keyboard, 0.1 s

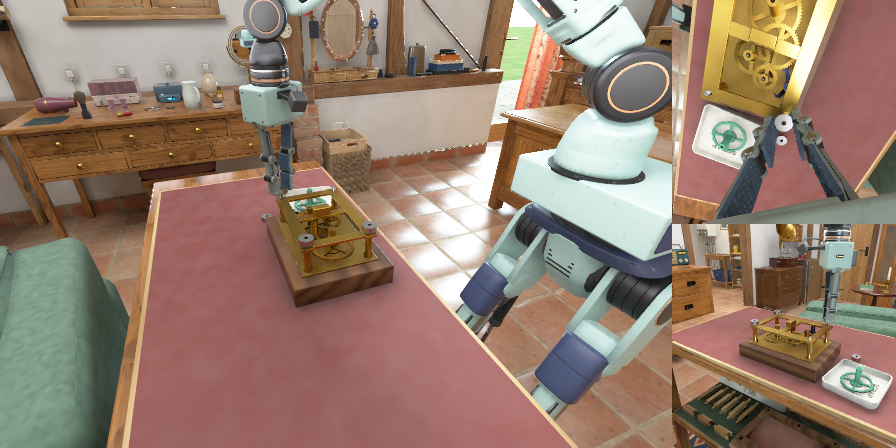R -112 282 633, 0 100 1, -58 0 -81, 22. Base. Camera 428, -1 52 86, 100 1 0

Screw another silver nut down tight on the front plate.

> f1 s1 x8
